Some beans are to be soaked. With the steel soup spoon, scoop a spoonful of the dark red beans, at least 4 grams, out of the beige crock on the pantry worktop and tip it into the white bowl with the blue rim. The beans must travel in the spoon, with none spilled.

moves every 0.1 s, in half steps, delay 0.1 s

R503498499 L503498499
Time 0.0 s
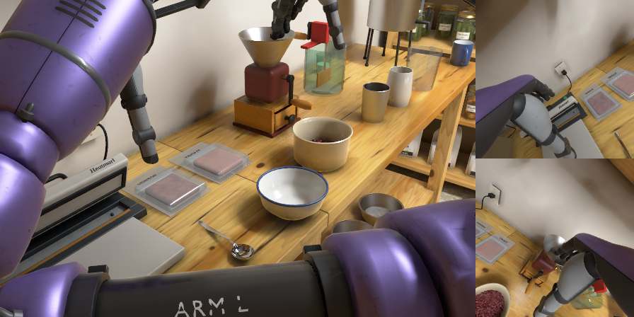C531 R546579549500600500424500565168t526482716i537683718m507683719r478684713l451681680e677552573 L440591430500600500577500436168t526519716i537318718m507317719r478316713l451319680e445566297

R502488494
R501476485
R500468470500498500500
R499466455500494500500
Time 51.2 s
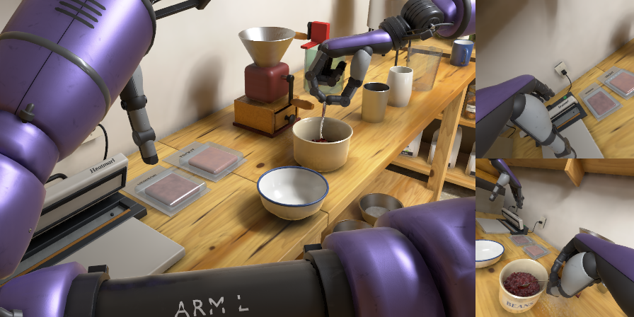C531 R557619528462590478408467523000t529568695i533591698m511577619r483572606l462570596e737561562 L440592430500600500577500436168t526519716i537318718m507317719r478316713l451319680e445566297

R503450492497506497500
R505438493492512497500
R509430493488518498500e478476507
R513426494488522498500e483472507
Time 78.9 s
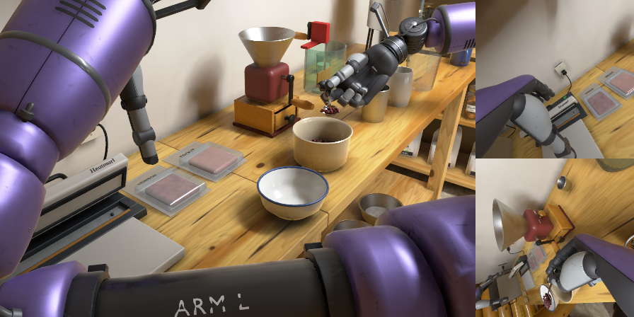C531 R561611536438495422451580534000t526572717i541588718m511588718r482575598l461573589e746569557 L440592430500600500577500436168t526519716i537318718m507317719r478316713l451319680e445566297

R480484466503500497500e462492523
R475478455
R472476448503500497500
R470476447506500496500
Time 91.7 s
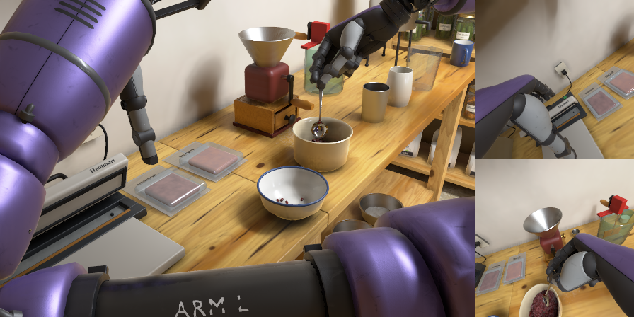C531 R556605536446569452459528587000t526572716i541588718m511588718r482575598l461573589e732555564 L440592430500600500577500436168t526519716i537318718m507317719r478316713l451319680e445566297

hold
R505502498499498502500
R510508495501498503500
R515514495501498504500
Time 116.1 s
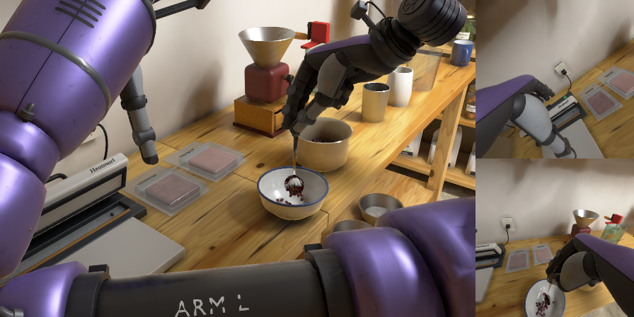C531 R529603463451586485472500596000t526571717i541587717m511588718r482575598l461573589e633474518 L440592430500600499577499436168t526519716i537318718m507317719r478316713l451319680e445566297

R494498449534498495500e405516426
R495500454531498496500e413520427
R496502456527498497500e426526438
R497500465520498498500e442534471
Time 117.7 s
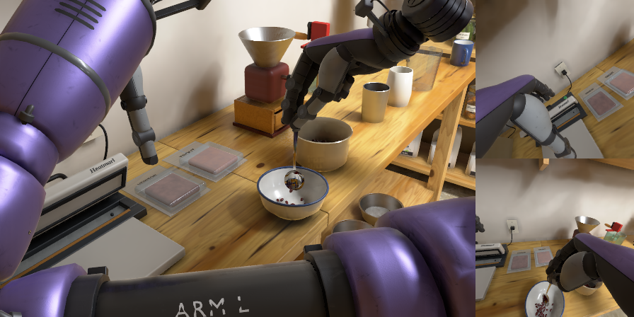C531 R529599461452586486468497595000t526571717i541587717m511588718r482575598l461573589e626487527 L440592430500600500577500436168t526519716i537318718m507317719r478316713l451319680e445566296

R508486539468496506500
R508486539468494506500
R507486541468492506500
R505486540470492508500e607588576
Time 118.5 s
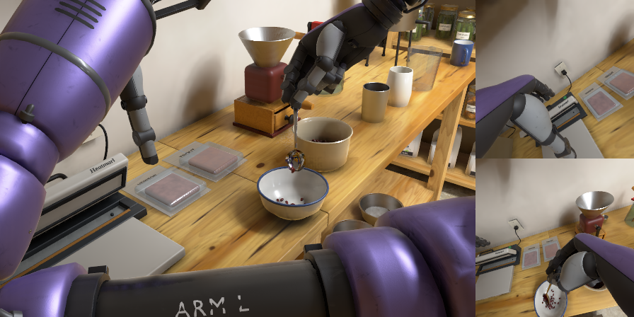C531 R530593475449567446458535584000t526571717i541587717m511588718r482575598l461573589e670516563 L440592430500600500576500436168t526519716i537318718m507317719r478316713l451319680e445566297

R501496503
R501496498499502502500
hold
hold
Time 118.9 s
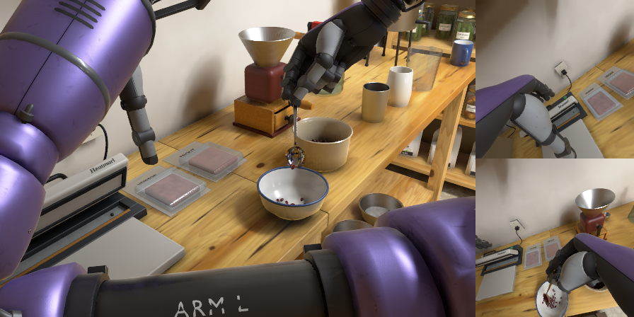C531 R530592476448565444457537582000t526571717i541587717m511588718r482575598l461573589e675520565 L440592430500600500577500436168t526519716i537318718m507317719r478316713l451319680e445566297

hold
hold
R502500494
Rt499519493
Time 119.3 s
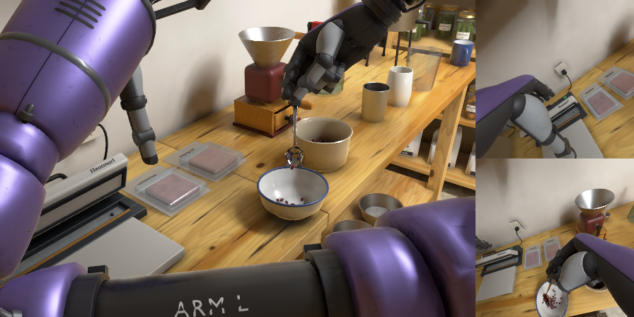C531 R530592476448565444457537583000t526571717i541587717m511588718r482575598l461573589e675520565 L440592430500600500577500436168t526519716i537318718m507317719r478316713l451319680e445566297

hold
hold
hold
hold
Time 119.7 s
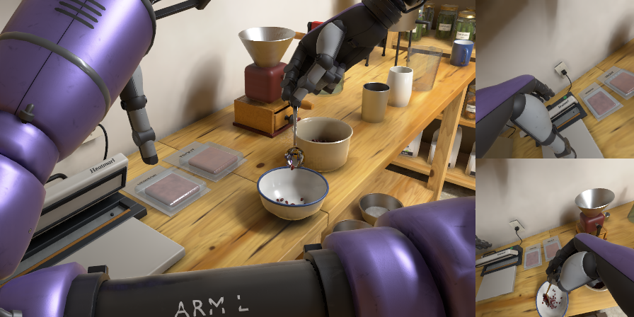C531 R530592476448565444457537583000t526571717i541587717m511588718r482575598l461573589e674520565 L440592430500600500577500436168t526519716i537318718m507317719r478316713l451319680e445566297

hold
hold
R503500492504498499500
R500502487509498499500
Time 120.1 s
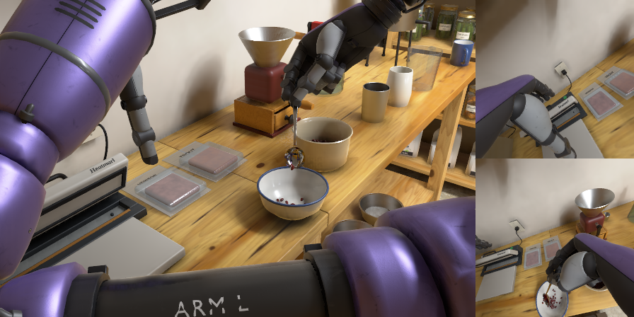C531 R530593476448565445457536583000t526571717i541587717m511588718r482575598l461573589e674520565 L440592430500600500577500436168t526519716i537318718m507317719r478316713l451319680e445566297

R500506477517498500500
R499510468525496500500
R498512463532494500500e418460467
R497512459536494500500
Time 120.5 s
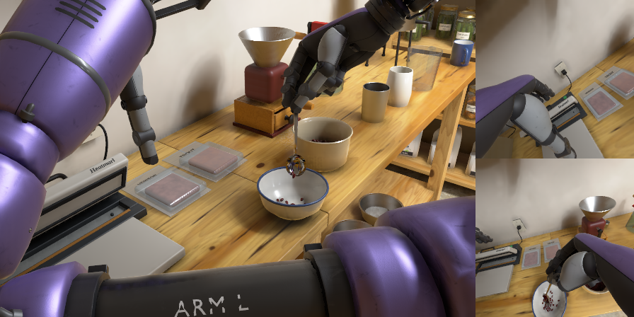C531 R530595472450573453455524586000t526571717i541587717m511588718r482575598l461573589e666515562 L440592430500600499577500436168t526519716i537318718m507317719r478316713l451319680e445566297

R498512457536492500500
R496512456535492497500
R494510456534492495500
R493506453534490495500
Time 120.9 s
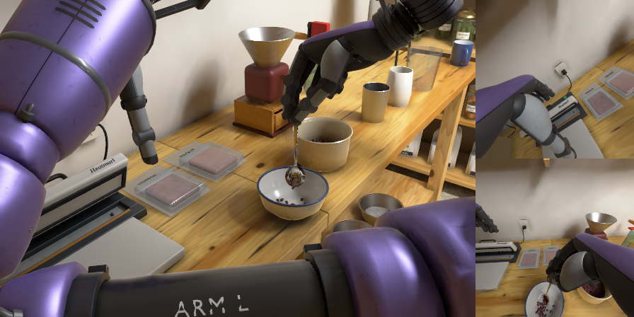C531 R529599465452583472449500586000t526571717i541587717m511588718r482575598l461573589e647502550 L440592430500600499577500436168t526519716i537318718m507317719r478316713l451319680e445566297

R490504450532488494500e419460429
R490504450532488492500
R492506451532488492500
R492508451532488492500
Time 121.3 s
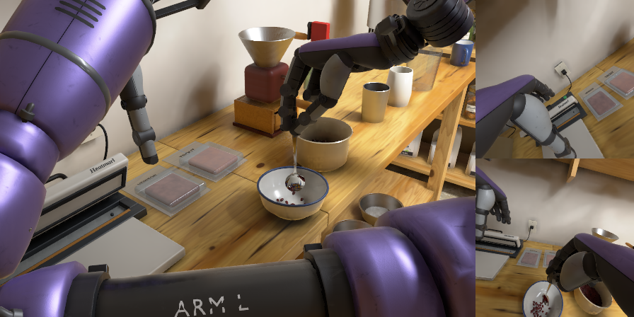C531 R527601456458590490442481579000t526571717i541587717m511588718r482575598l461573589e629490532 L440592430500600499577500436168t526519716i537318718m507317719r478316713l451319680e445566297

R491508452530488492500
R491508454530488492500
R490512456529488489500
R487516459528488487500
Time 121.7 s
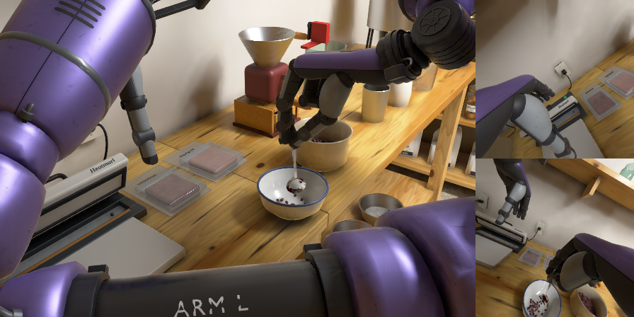C531 R526603447464593510434467567000t526571717i541587717m511588718r482575598l461573589e614482511 L440592430500600499577500436168t526519716i537318718m507317719r478316713l451319680e445566297

R485518463527488484500e448518456
R485518463525488483500e441542475
R485522463525488483500e436556482
R485522463525488483500e436560482
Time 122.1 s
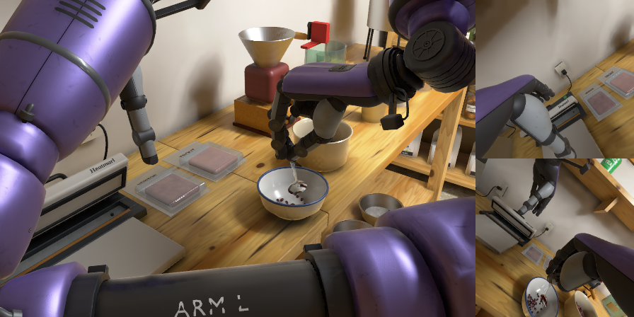C531 R523608441475593528424464554000t526571717i541587717m511588718r482575598l461573589e601483495 L440592430500600499577500436168t526519716i537318718m507317719r478316713l451319680e445566297

R487520466524488485500e441562486
R489518471521488488500e450560491
R495516479515492493500e461554503
R496508488507494498500e478540514
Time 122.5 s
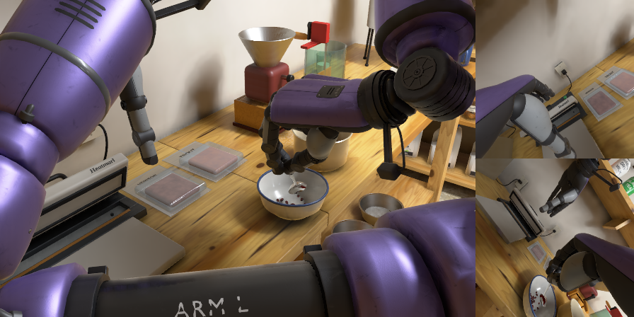C531 R521612435484589544416465541000t526571717i541587717m511588719r482575598l461573589e588494486 L440592430500600500577500436168t526519716i537318718m507317719r478316713l451319680e445566297

R500502494502496501500e493524521
R503500497e498516523
hold
hold
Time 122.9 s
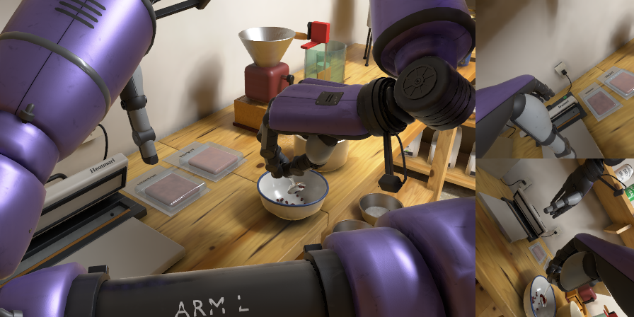C531 R520613434484587546415464538000t526571717i541587717m511588719r482575598l461573589e585498485 L440592430500600500577500436168t526519716i537318718m507317719r478316713l451319680e445566297

hold
hold
hold
R502496501
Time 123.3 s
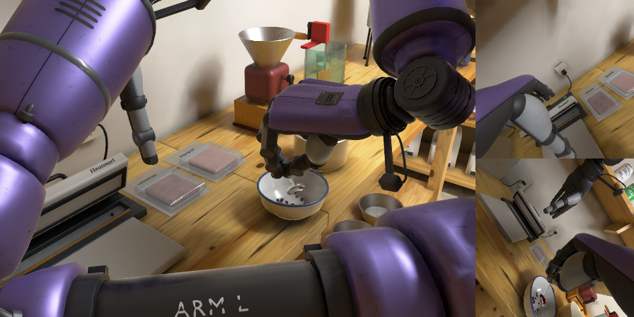C531 R520613434483588545415464538000t526571717i541587717m511588719r482575598l461573589e585498486 L440592430500600500577500436168t526519716i537318718m507317719r478316713l451319680e445566297

hold
hold
hold
R503498497
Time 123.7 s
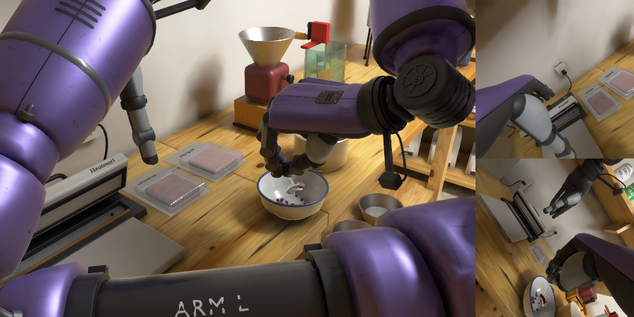C531 R520613434483588545415464538000t526571717i541587717m511588719r482575598l461573589e585498487 L440592430500600500577500436168t526519716i537318718m507317719r478316713l451319680e445566297

hold
R503498499503500499500
hold
hold
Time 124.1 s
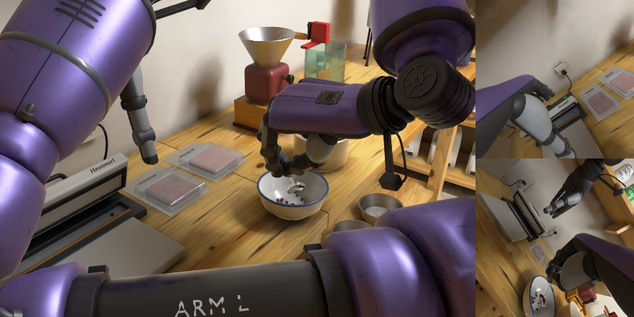C531 R520613435484587546415464538000t526571717i541587717m511588719r482575598l461573589e585498486 L440592430500600500577500436168t526519716i537318718m507317719r478316713l451319680e445566297

hold
hold
hold
hold
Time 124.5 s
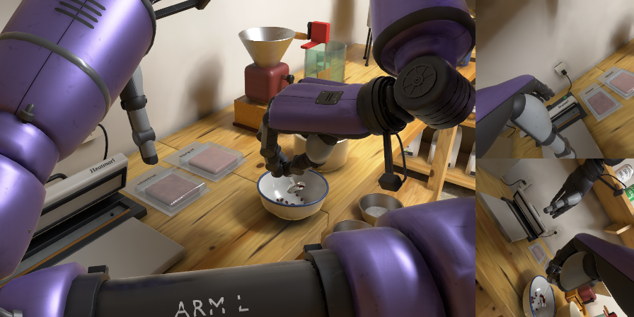C531 R520613435484587546415464538000t526571717i541587717m511588719r482575598l461573589e585498486 L440592430500600500577500436168t526519716i537318718m507317719r478316713l451319680e445566297

hold
hold
hold
hold
hold
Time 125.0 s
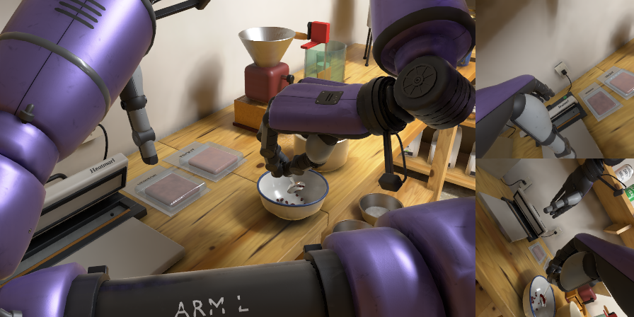C531 R520613434484587546415464538000t526571717i541587717m511588719r482575598l461573589e585498486 L440592430500600500577500436168t526519716i537318718m507317719r478316713l451319680e445566297

R504492499495502502500e502520537
R507482505492504506500e505530559
R511468512483506511500e515538584
R513458517478508515500e528530595
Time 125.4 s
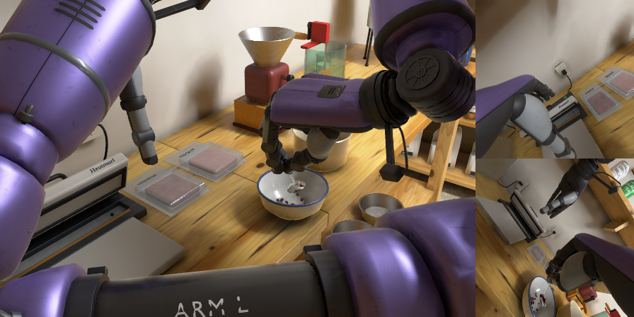C531 R521610435482589542417463541000t526571717i541587717m511588719r482575598l461573589e585500490 L439592430500600500577500436168t526519716i537318718m507317719r478316713l451319680e445566297

R515450522475510517500
R515446522473512518500e557488579
R514448522471512517500e569470569
R512452521471512515500e565486574
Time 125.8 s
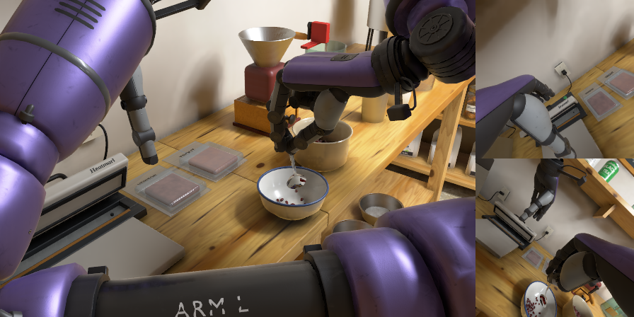C531 R523600439471593524425463555000t526571717i541587717m511588719r482575598l461573589e594500506 L440592430500600500577500436168t526519716i537318718m507317719r478316713l451319680e445566297

R505460521471514511500
R497472522468514508500
R490482522468512506500
R489486519466512505500
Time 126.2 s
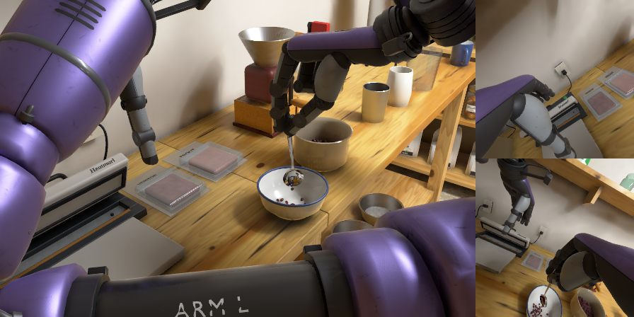C531 R522592443465593504434472570000t526571717i541587717m511588719r482575598l461573589e605500521 L439592430500600500577500436168t526519716i537318718m507317719r478316713l451319680e445566297

R487486519466514505500
R486486521466512505500
R486488521468512506500
R488490521468512506500
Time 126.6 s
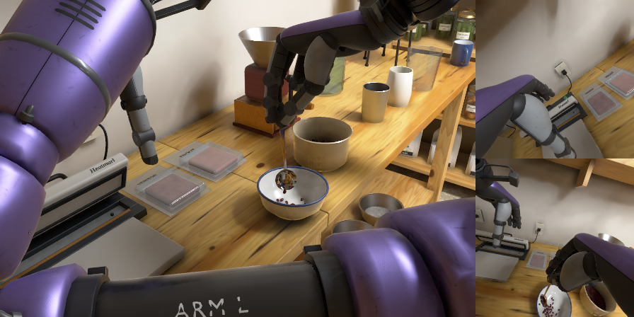C531 R519590446461591483442490581000t526571717i541587717m511588719r482575598l461573589e613509535 L439592430500600500577500436168t526519716i537318718m507317719r478316713l451319680e445566297

R486494516466512505500
R478502514466512501500
R470514508468510493500
R461526503470508488500
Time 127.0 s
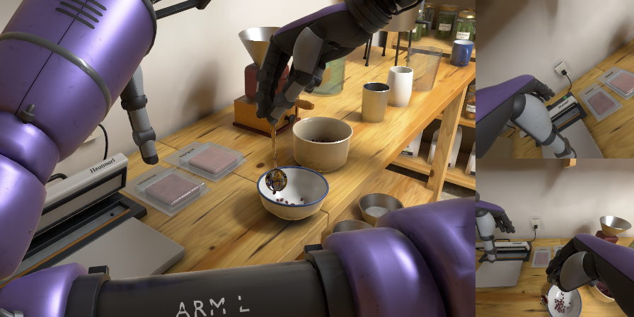C531 R514589449458584465450511586000t526571717i541587717m511588719r482575598l461573589e619520546 L440592430500600500577500436168t526519716i537318718m507317719r478316713l451319680e445566297

R456536499470506483500
R454538499470506483500
R454540499470508483500
R452540498470508483500
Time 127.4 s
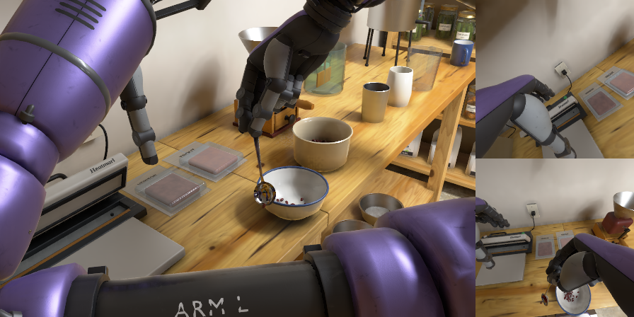C531 R504597448468579448458538583000t526571717i541587717m511588719r482575598l461573589e617533550 L440592430500600500577500436168t526519716i537318718m507317719r478316713l451319680e445566297

R452542498472508484500
R454544499472508484500
R456546497472506482500e474570495
R456548493475504481500e467564486
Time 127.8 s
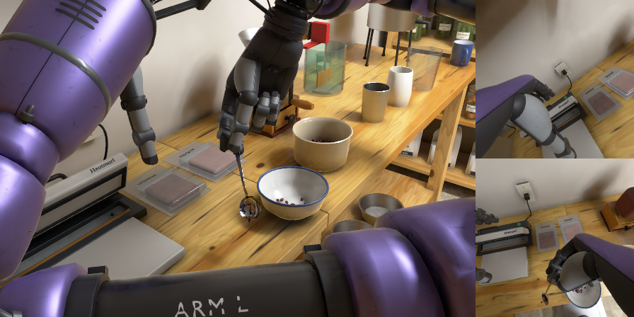C531 R494606447477570432471561573000t526571717i541587717m511589719r482575598l461573589e612546550 L440592430500600500577500436168t526519716i537318718m507317719r478316713l451319680e445566297

R459554490480502478500
R462560489483500477500
R460560488483498475500
R462560489484498473500
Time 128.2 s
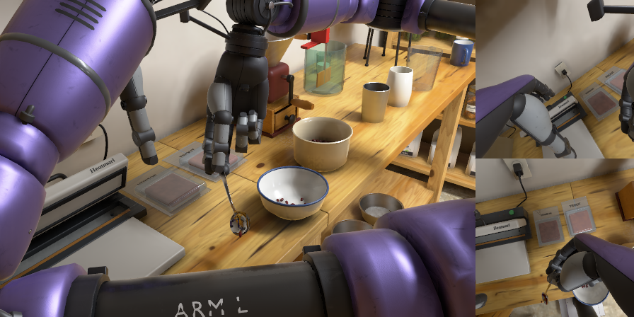C531 R486618444491561421485577562000t526571717i541587717m511589719r482575598l461573589e603557544 L439592430500600500577500436168t526519716i537318718m507317719r478316713l451319680e445566297

R464562487483500475500
R466560488486500478500
R475554491490502481500
R484544492495502485500
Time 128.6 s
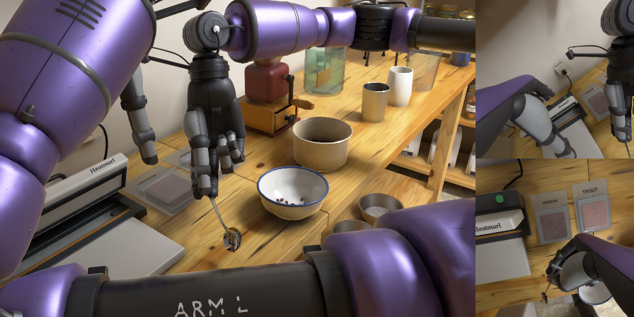C531 R479630442505552415500586552000t526571717i541587717m511589719r482575598l461573589e590568532 L439592430500600500577500436168t526519716i537318718m507317719r478316713l451319680e445566297

R493538495499504491500
R499532497500504494500
R503528499501504496500
R503524499501504496500
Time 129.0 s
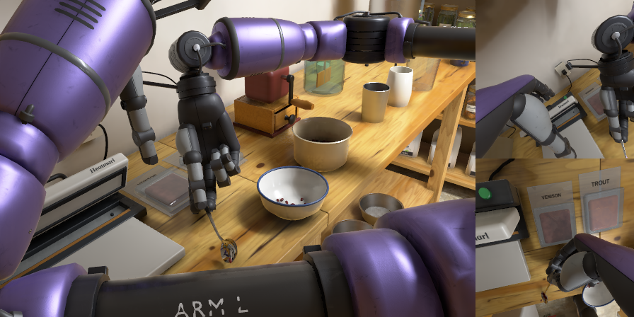C531 R477639441510547412510587548000t526571717i541587717m511589719r482575598l461573589e584574525 L440592430500600500577500436168t526519716i537318718m507317719r478316713l451319680e445566297

R502516501
R502508501501502498500
R503502499
hold
